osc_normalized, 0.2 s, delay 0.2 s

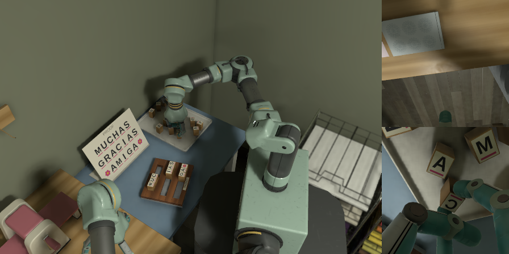R 413 -392 50, 0 0 -100, -94 -34 0, 28, tips 0 27 106, 17 9 147, -18 9 147. L 411 226 248, 0 0 -100, 0 -100 0, 142, tips 0 82 147, 71 -41 147, -71 -41 147. Base. Camera 119 580 1161, 16 -66 -73, -97 -23 0

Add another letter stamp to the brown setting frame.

[-0.004, 0.048, 0.142, 0.002, 0.000, -0.111, 0.81, 0.000, 0.000, 0.000, 0.000, 0.000, 0.000, 0.000, 0.000, 0.000, 0.000, 0.000, 0.000, 0.000, 0.000, 0.000, -1.00, 0.000, 0.000, 0.000, 0.000, 0.000, 0.000, 0.000, 0.000, 0.000, 0.000, 0.000, 0.000]
